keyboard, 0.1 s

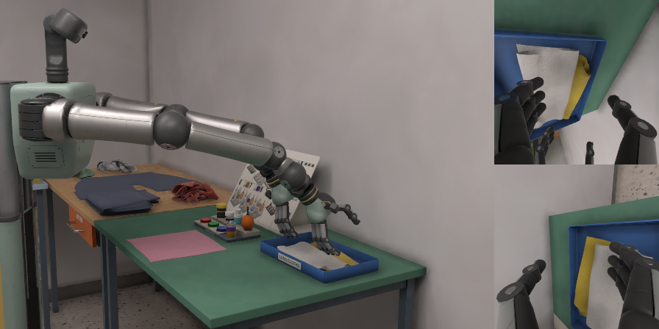R 273 464 1547, 64 76 14, -63 62 -47, 99, tips 0 -59 145, 23 58 147, 0 57 147, -23 58 147. L 176 469 1701, 53 85 -1, 72 -45 52, 99, tips 0 59 145, 23 -58 147, 0 -58 147, -23 -58 147. Base. Camera 566, 0 17 99, 100 0 0

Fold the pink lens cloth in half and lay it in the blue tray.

R> a6 r4 s4 j1 x12 thumb 0 4 0 index 0 -3 0 middle 0 -4 0 ring 0 -4 0 L> a7 r4 s3 j1 x13 thumb 0 -3 0 index 0 3 0 middle 0 4 0 ring 0 3 0
